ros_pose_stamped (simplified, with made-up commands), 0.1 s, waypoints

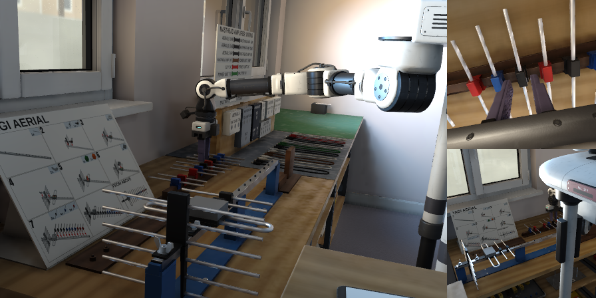R 811 -260 73, 0 0 -100, 1 -100 0, 29. Base. Camera 282 1065 410, 32 -92 -21, -94 -34 6
pose: {position: {x: 0.8112, y: -0.2600, z: 0.0733}, orientation: {x: -1.000, y: -0.003, z: 0.002, w: 0.001}}
gripper: {position: 0.0288}
base: {forward: 0.0000, left: 0.0000, turn_left: 0.000}

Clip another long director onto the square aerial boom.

pose: {position: {x: 0.8111, y: -0.2604, z: 0.0600}, orientation: {x: -1.000, y: 0.001, z: 0.003, w: -0.006}}
base: {forward: -0.0007, left: 0.0002, turn_left: 0.000}
